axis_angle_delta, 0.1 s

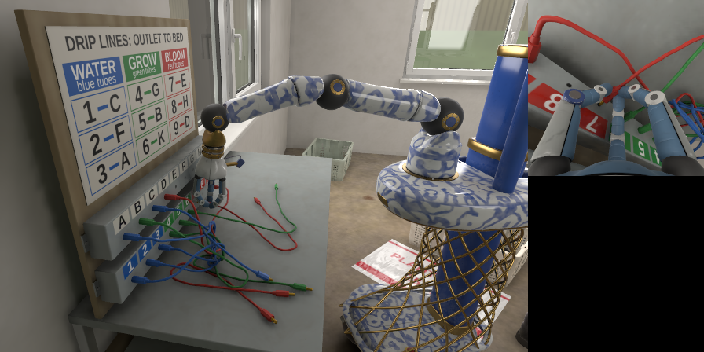R 740 -17 67, 12 -5 -99, 14 99 -3, 7, tips 0 -15 147, 8 8 145, -5 7 143. Base. Camera 737 857 529, -16 -90 -40, -98 18 0

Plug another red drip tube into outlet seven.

position: 0.5 -0.2 -0.1; rotation: -0.24 -0.97 -0.10 0.3; gripper: 0.0; thumb: 0.0 1.7 -0.9; index: -1.5 -1.3 -1.1; middle: 1.1 -1.1 -0.9
